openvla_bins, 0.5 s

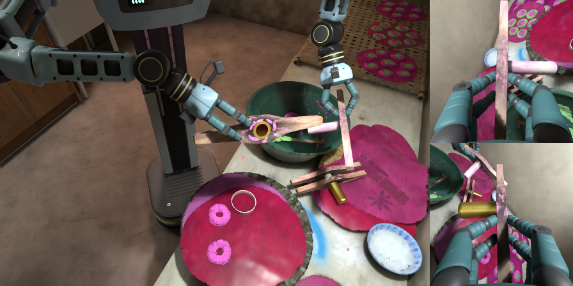R 53 -35 601, 80 52 31, 19 27 -94, 10, tips 19 -12 130, 19 15 130, -19 15 131, -19 -11 130. L 366 -91 778, 26 96 14, -88 17 45, 10, tips 18 14 129, 19 -13 130, -19 -13 131, -19 14 130. Camera 917, -1 -63 -78

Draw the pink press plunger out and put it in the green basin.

128 128 128 128 128 128 0 128 128 128 128 128 128 128 128 128 128 128 128 116 91 209 131 87 86 0 128 128 128 128 128 128 128 128 128 128 128 128
